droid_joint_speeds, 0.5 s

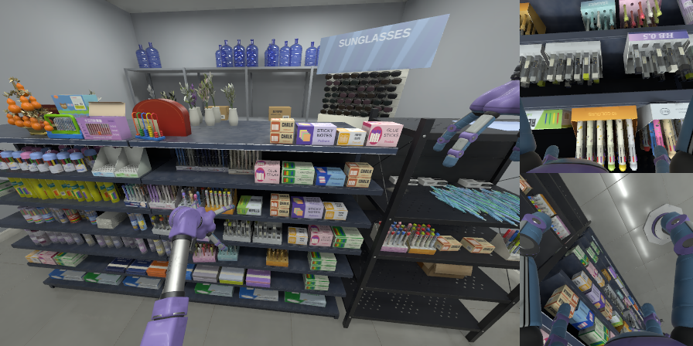R joints 1 131 71 -98 130 29, 433 -662 1404, 0 0 -100, 0 100 0, 195, tips 0 -110 179, 109 0 179, 0 109 179, -109 0 179. L joints 30 -12 83 23 -84 -37, 810 117 960, 67 -18 -72, -27 84 -47, 195, tips 0 137 159, 138 0 162, 0 -138 162, -138 0 162. Camera 111 -15 1562, 89 -15 -43, -16 -99 0

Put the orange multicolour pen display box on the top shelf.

[0.00, 0.00, 0.00, 0.00, 0.00, 0.00, 0.00, 0.000, 0.000, 0.000, 0.000, 0.000, 0.000, 0.000, 0.000, 0.000, 0.000, 0.000, 0.000, 0.05, -0.01, -0.09, -0.03, 0.00, 0.03, 0.00, 0.000, -0.007, 0.006, -0.006, 0.000, 0.003, 0.000, 0.006, 0.003, 0.006, 0.000, 0.003]
